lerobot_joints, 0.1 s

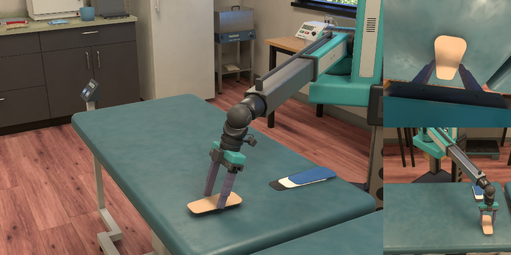R joints -74 86 367 -10 -69 32, 350 915 34, 23 24 -94, -71 71 0, 76. Torso joints 529. Camera -41 2218 799, 31 -88 -36, -95 -32 -3
{"j1.pos": -74.4, "j2.pos": 86.0, "j3.pos": 366.6, "j4.pos": -10.0, "j5.pos": -69.1, "j6.pos": 31.6, "grip.pos": 60, "t1.pos": 529.2}

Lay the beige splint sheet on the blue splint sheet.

{"j1.pos": -74.6, "j2.pos": 86.4, "j3.pos": 363.9, "j4.pos": -10.1, "j5.pos": -69.6, "j6.pos": 31.7, "grip.pos": 56, "t1.pos": 529.2}
